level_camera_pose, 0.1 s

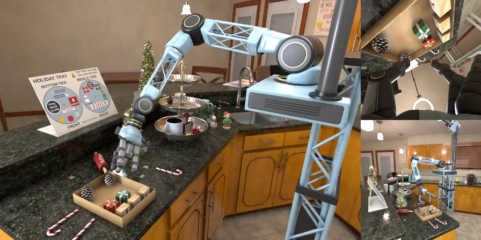R -254 536 874, -33 76 -56, 48 -37 -79, 53, tips 0 -39 176, 30 125 157, 0 37 178, -30 124 157. Base. Camera 681, 1 35 94, 100 -1 0
R437634469467576444548463421053t500500500i500500500m500500500r500500500 B500500500

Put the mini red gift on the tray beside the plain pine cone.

R434640462478577440560462430054
